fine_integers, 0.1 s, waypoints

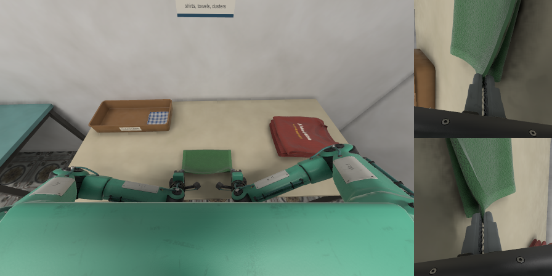R 410 -142 854, 79 1 -61, 61 2 79, 3. L 406 136 853, 79 2 -62, -62 0 -79, 4. Base. Head 0 55. Camera 126 0 1583, 57 0 -82, 0 -100 0
41013,-14179,85395,16505,16954,8246,336,40603,13605,85345,-16844,16638,-7967,380,0,0,0,13,9579

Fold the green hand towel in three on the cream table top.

41886,-14186,86093,16372,16809,8389,358,41404,13627,86041,-16793,16528,-8132,379,-6,17,1,13,9572
